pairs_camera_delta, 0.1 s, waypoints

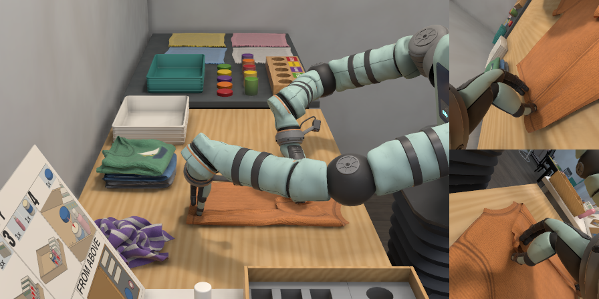R 169 101 1377, -1 89 45, 17 45 -88, 30, tips 13 18 105, 18 61 106, 3 60 105. L -57 125 1328, -10 89 45, 14 46 -88, 30, tips 12 -18 104, 17 -60 105, 3 -61 105. Base. Camera 662, 0 -92 -40

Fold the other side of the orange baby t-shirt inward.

R: position x=+0 y=-7 z=+13 rotation rx=+1.2 ry=-0.1 rz=+0.1 grip=+1 thumb thumb_x=+0 thumb_y=-1 thumb_z=+0 index index_x=+0 index_y=+0 index_z=+0 middle middle_x=+0 middle_y=+0 middle_z=+0 | L: position x=+0 y=-6 z=+12 rotation rx=+0.7 ry=+0.0 rz=+0.2 grip=+1 thumb thumb_x=+0 thumb_y=+0 thumb_z=+0 index index_x=+0 index_y=+0 index_z=+0 middle middle_x=+0 middle_y=+0 middle_z=+0 | base forward=+0 left=+0 turn_left=+0.0
